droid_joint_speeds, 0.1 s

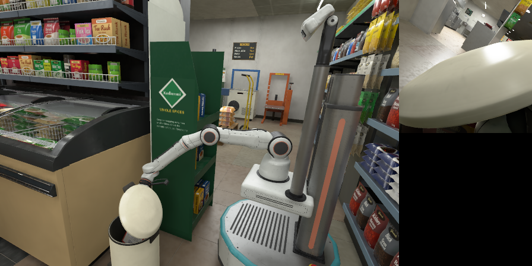R joints -21 80 52 -91 -75 80, 630 445 349, -11 32 -94, -18 93 33, 31, tips 22 39 176, 34 93 177, 9 90 177, -14 61 79, -31 60 72. Torso joints 181. Camera -14 1073 1093, 43 -86 -28, -89 -46 5

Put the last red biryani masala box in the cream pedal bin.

[0.00, 0.05, -0.07, 0.01, -0.03, -0.05, 0.88, 0.000, 0.000, 0.000, 0.000, 0.000, 0.000, 0.000, 0.000, 0.000, 0.000, 0.000, 0.000, 0.000, 0.000, 0.000, 0.000]
